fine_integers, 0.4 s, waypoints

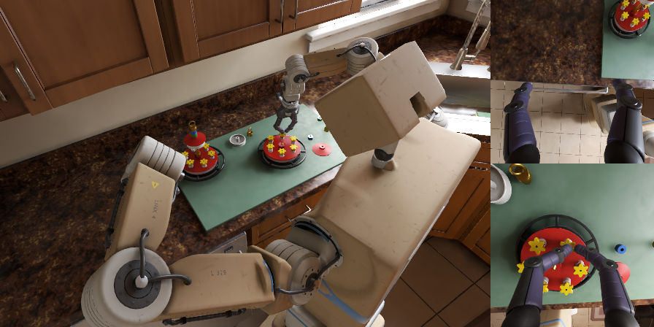R 493 -293 91, 16 -6 -98, -37 -93 0, 2, tips 0 -8 144, 0 11 147. L 407 352 294, 47 -8 -88, -17 -98 0, 126, tips 0 75 146, 0 -74 147. Base. Camera -127 521 917, 52 -49 -70, -72 -70 -4
49347,-29338,9050,30463,-5792,2705,217,0,-788,14414,0,1089,14660,40674,35200,29389,29942,-2625,7524,12610,0,7456,14602,0,-7403,14656,0,0,0

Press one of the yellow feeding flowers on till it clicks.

49260,-29636,8940,30409,-5752,2589,817,0,-1405,14720,0,1111,14658,40743,35107,29401,29962,-2633,7517,12610,0,7456,14602,0,-7402,14656,3,-1,2
